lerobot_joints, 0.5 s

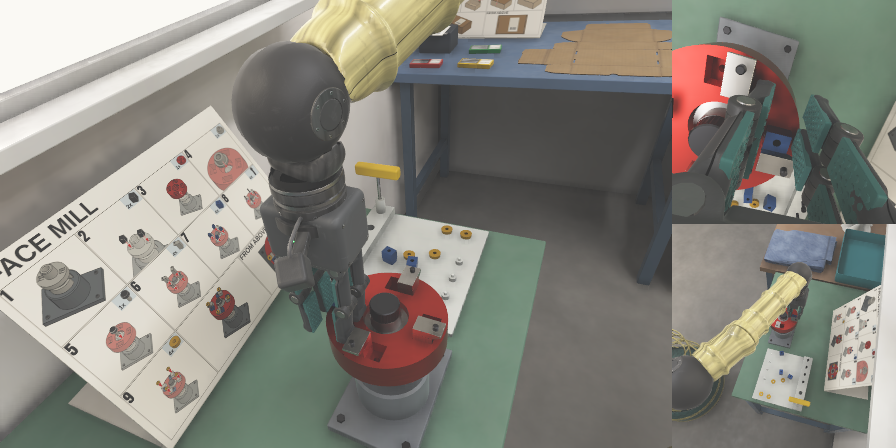R joints 113 7 66 79 -63 -75 -15, 794 152 170, 0 0 -100, 98 -20 0, 26. Torso joints 568. Base. Camera 658 434 522, 30 -73 -61, -95 -28 -14
{"j1.pos": 113.1, "j2.pos": 7.1, "j3.pos": 65.9, "j4.pos": 79.0, "j5.pos": -62.8, "j6.pos": -75.3, "j7.pos": -15.2, "grip.pos": 24, "t1.pos": 568.0, "forward.pos": 0.0, "left.pos": 0.0, "turn_left.pos": 0.0}

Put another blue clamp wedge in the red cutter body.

{"j1.pos": 115.3, "j2.pos": 7.9, "j3.pos": 67.0, "j4.pos": 78.9, "j5.pos": -61.3, "j6.pos": -77.7, "j7.pos": -18.4, "grip.pos": 24, "t1.pos": 567.8, "forward.pos": 0.0, "left.pos": 0.0, "turn_left.pos": 0.0}
